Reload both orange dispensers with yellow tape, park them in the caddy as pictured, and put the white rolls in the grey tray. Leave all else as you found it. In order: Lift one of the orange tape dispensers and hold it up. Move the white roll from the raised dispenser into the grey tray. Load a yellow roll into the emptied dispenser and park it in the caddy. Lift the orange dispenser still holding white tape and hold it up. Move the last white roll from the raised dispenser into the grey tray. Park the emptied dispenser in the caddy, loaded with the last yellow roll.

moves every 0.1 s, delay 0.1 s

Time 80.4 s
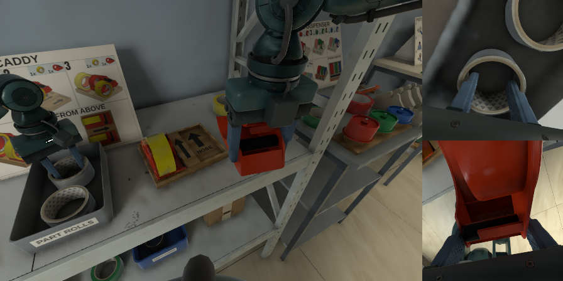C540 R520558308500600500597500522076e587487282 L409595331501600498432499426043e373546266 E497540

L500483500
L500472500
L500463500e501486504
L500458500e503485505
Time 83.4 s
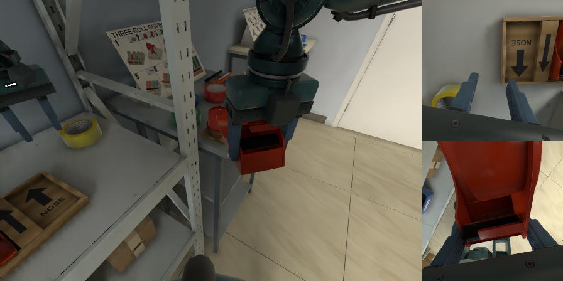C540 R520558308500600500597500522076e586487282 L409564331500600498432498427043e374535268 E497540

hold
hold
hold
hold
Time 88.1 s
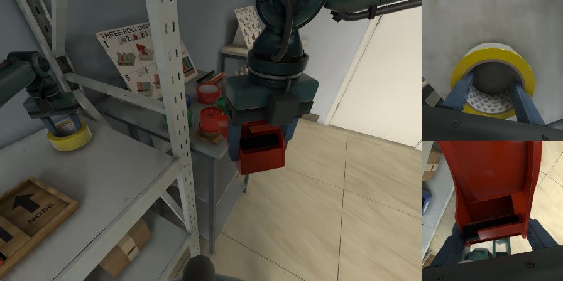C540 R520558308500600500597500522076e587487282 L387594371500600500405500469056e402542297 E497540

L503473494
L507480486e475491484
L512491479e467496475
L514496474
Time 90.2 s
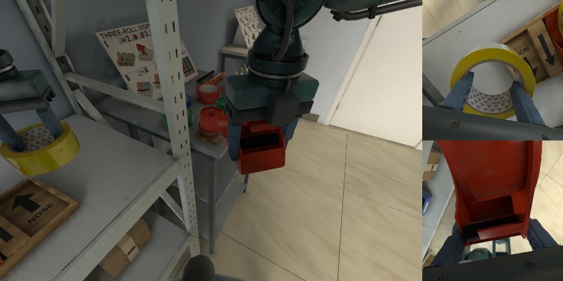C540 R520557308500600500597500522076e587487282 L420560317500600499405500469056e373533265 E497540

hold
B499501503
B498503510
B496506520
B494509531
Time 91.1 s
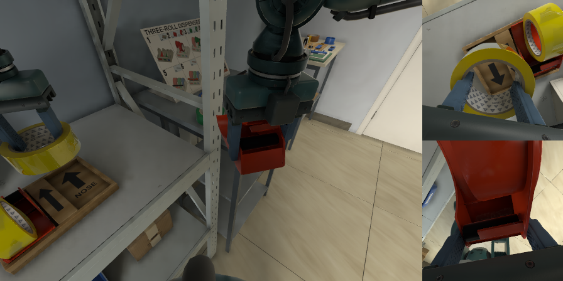C540 R520557308500600500597500522076e587487281 L420560317500600499405500469056e372533265 E497540

B486519570
B485520574
B484520576
B484521578
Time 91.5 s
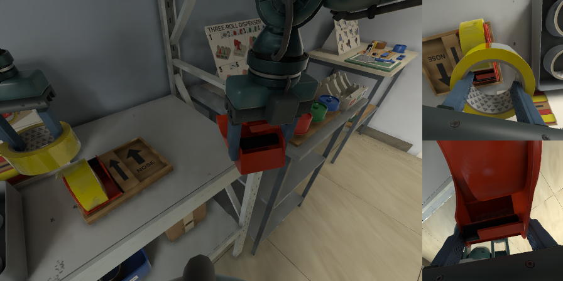C540 R520557308501600500597500522076e587487282 L420560317500600499405500469056e373533265 E497540

B484521577
B485520575
B486519572
B487518567
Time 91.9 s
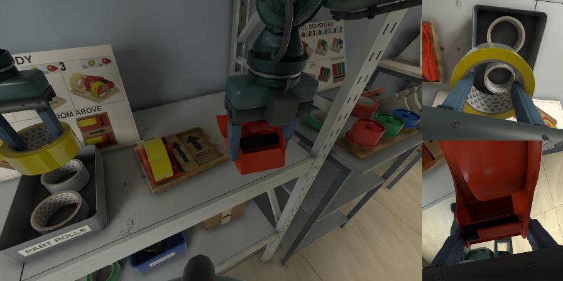C540 R520557308501600500597499522076e587487282 L420560317501600499405500469056e373533265 E497540

B488516561
B489514553
B491512545
B493510536
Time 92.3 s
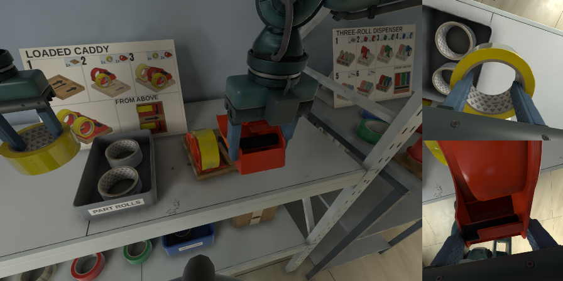C540 R520557308501600500597499522076e589487281 L420560317501600499405500469056e374533268 E497540

B495507526
B497504515
hold
hold
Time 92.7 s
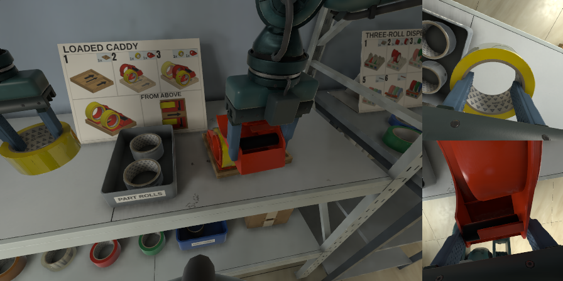C540 R520557308501600500597499522076e588487282 L420560317501600499405500469056e373533266 E497540

hold
hold
hold
L500500500
hold
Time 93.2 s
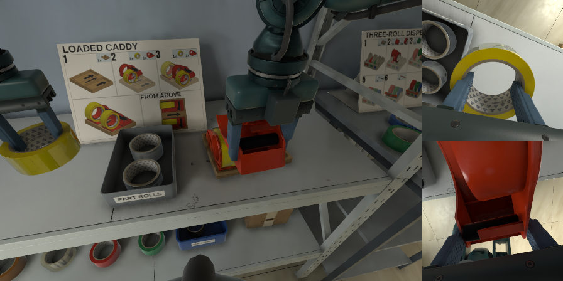C540 R520557308500600500597500522076e587487282 L420560317500600499405500469056e373533265 E497540

hold
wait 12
R499500499500501500500 L507499500500500495500
R497500498500503500500 L516498501499499490500
R495499497500505500500 L527497503498498483500
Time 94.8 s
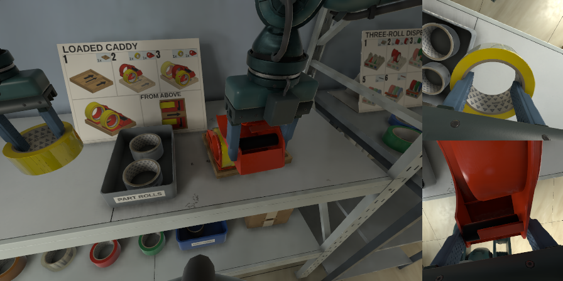C540 R519558308500600499598500521076e587487282 L422560317506600499405505469056e373533265 E497540

R493499496500507500500 L537495504498497477500
R492499495500509500500 L541494505498497474500
R492500495500508500500 L542494505498497473500
R494500496500506500500 L542493505498497472500
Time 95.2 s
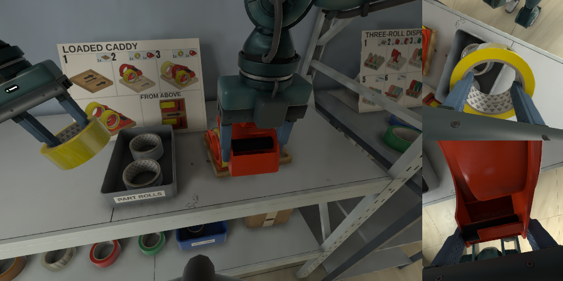C540 R516557306501600499600499510076e584485281 L438558318539592496413535465056e373536267 E497540

R497499498500504500500 L542492505499497472500
R499499499 L541492505500497472500e499511498
L540491505500497472500e499513497
L540491505500497472500e500516499
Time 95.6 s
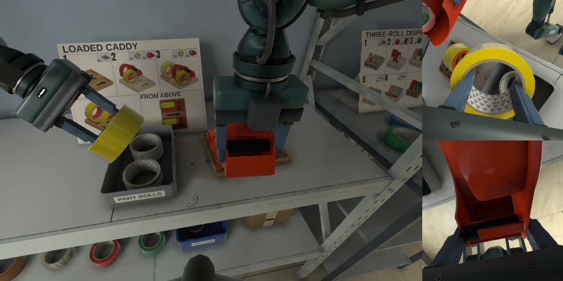C540 R515557305501600499600499505076e583484281 L455556320570572496433563461054e373541266 E497540

L540491505500497472500
L539490506500497473500
L538489506501497473500
R500500500 L537491505501497474500
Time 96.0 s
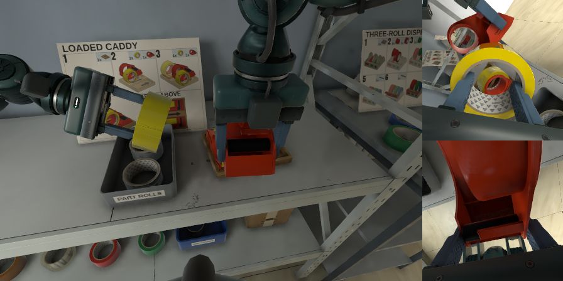C540 R515557305501600499600499505076e583484281 L474550323595532500471586458054e374549267 E497540

L536492504501497477500e516535511
L535493504501498483500e520534514
L534496502501499489500e522528516
L527498501e517517514
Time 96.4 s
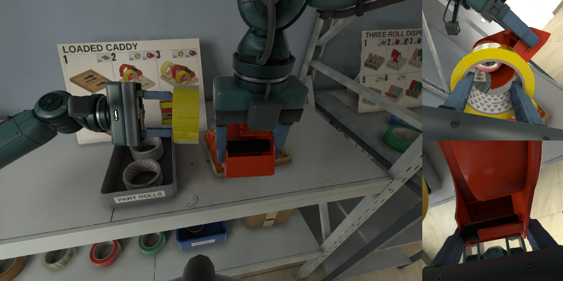C540 R515557305501600499600499505076e583484281 L490548325600503504499591458054e380564272 E497540

L518499501
L508499500
hold
L500500500
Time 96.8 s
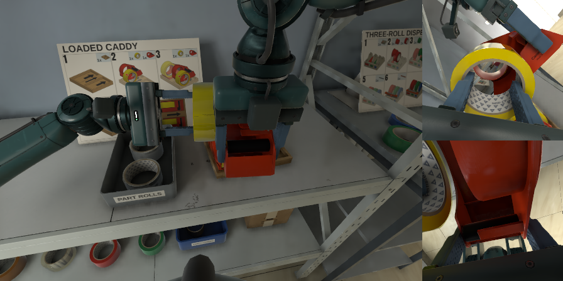C540 R515557305501600499600499505076e582484281 L496547325600500504501591458054e386568277 E497540

hold
hold
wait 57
L505497499500499498500
L512496498500499497500
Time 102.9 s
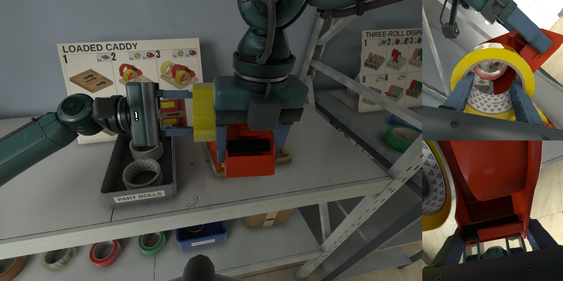C540 R515557305501600499600499505076e583484281 L497547325600500504502591458054e386567277 E497540

L519497499
L524497500
L525496500
L524496499500499497500
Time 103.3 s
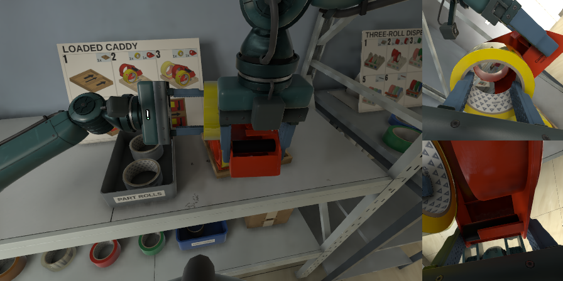C540 R518557305504600499600496501076e583483280 L502547326600501504501591458054e388567280 E497540

L522497498
L518498499
L518497499
L518497499
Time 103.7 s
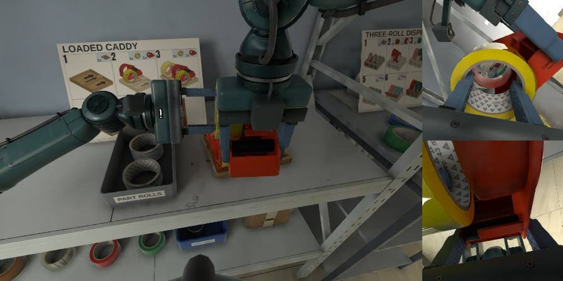C540 R516557305502600499600498503076e583483281 L508546325600500503501591459053e392567284 E497540

L513499499
L509499499
L505499498
hold
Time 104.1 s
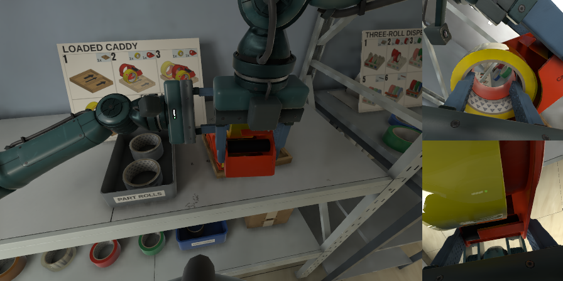C540 R515557305501600499600499505076e583484281 L513546326600498505504591458053e395567287 E497540

L501500498500501499500
hold
hold
L500499498
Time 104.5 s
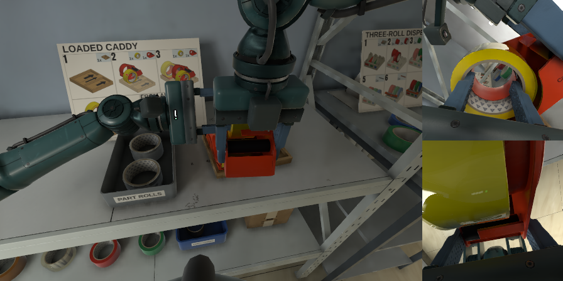C540 R515557305501600499600499505076e583484281 L513546326600498506504591458053e396567287 E497540

L500499498500501500492
hold
hold
hold
hold
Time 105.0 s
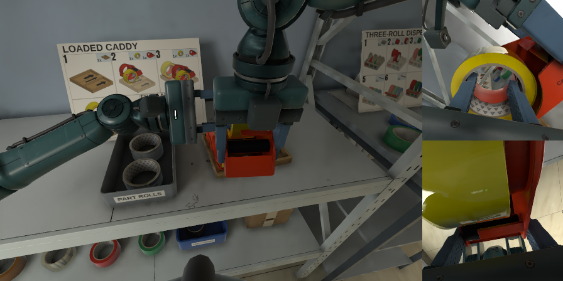C540 R515557305501600499600499505076e583484281 L513546325600498505504591459045e396567287 E497540

L497500500
L493500500
L488501499500500501500
L483500498e487495491
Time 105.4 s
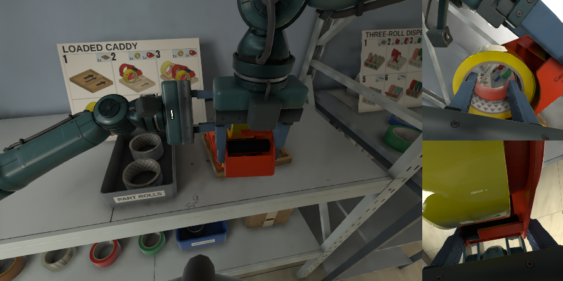C540 R515557305501600499600499505076e582484281 L512546326600498505504591458045e395568286 E497540

L483500499500499501500e487495490
L487500499501499501535
L493500499
hold
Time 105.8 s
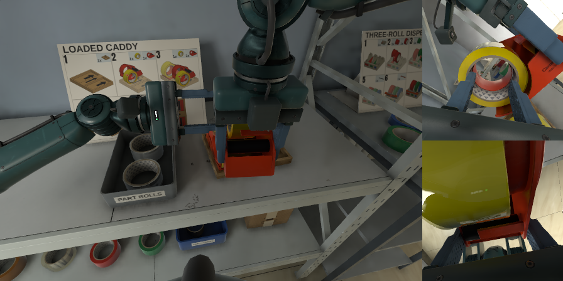C540 R515558305501600499600499505076e583484281 L505546325600499506503591459054e390567282 E497540

hold
hold
hold
hold
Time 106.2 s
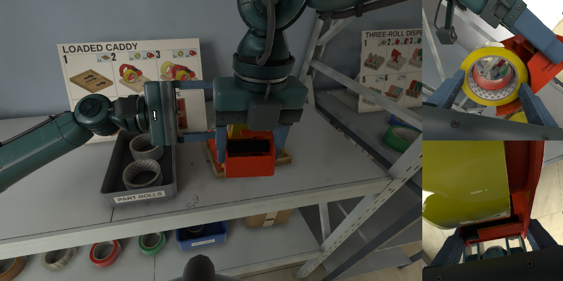C540 R515558305501600499600499505076e582484281 L505546325600499506503591459080e389567282 E497540

L503500500
L508500500
L512500501
L514500501
L513500501
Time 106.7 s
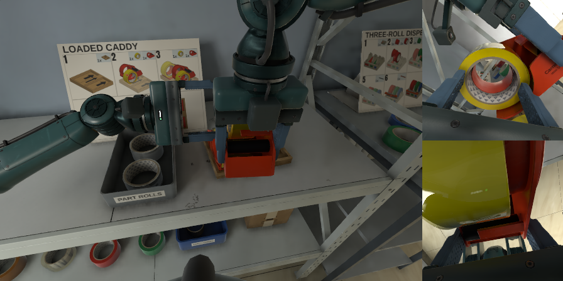C540 R515558305501600499600499505076e582484281 L508546325600499506503591459080e391567284 E497540

L511500500
L507500500
R498499500501499501500 L504499500500500500500
hold
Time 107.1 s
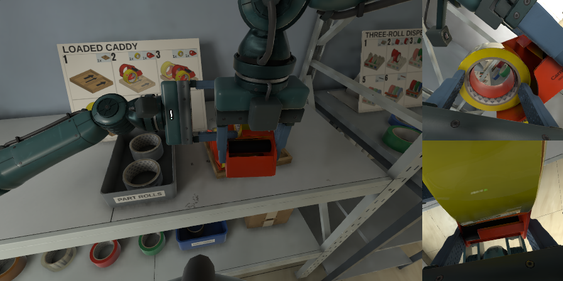C540 R516558305501600499600499504076e583484281 L512546325600500505502591459080e394566286 E497540

hold
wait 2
L498500499
L492500499
L482500499
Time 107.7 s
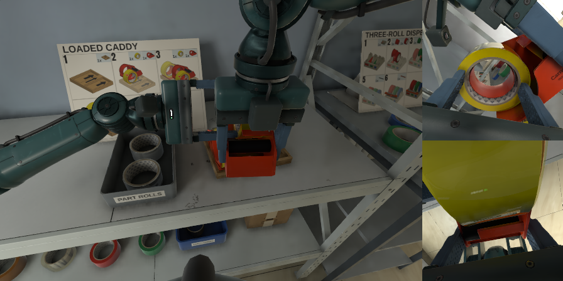C540 R515558305501600499600499503076e583484281 L512546325600500505502591459080e394566286 E497540

L472500498
L468500498
R500499500501499500500 L469500498
R502499503501495500500 L478500498e487498486
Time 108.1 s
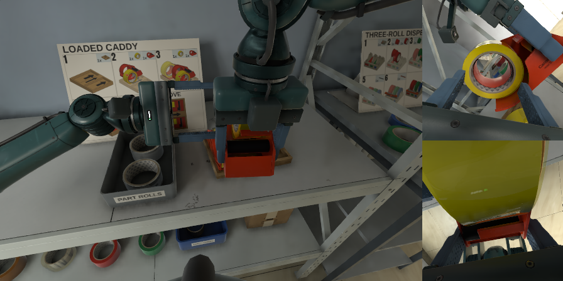C540 R515558305500600499600500505076e583484281 L502546325600500506503591459080e387568279 E497540

R503499506501490500500 L487500498
R506499510501482500500 L492500496
R508499515501474500500 L494500492
R510499517501470500500 L491499485
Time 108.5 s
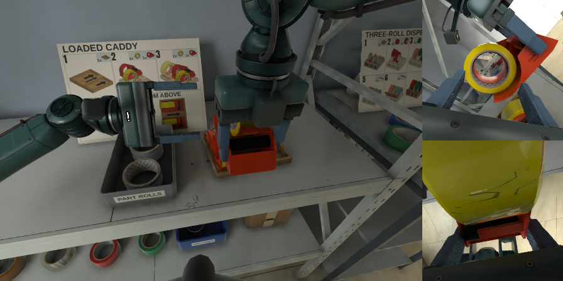C540 R516557307500600499598500522076e585486283 L493546324600499506503591459080e383567274 E497540

R510498518501469500500e508512508 L487499478
R510498518501468500500e507511507 L483500471
R510498518501468500500e507512507 L481500467
R510499518501468500500e507513507 L482500469e485500467
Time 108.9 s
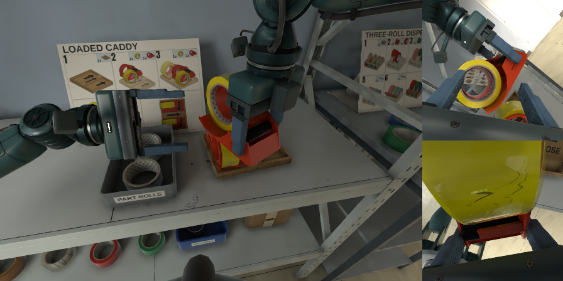C540 R521557315500600499577500564076e588493287 L488546314600499506503591459080e377566265 E497540

R510499518501467500500e506513506 L485499474e490503472
R510498518501467500500e506512506 L490500482e494502480
R510498518501468500500e505512506 L495500489e497501488
R509499518501468501500e504511505 L498500495e499501495
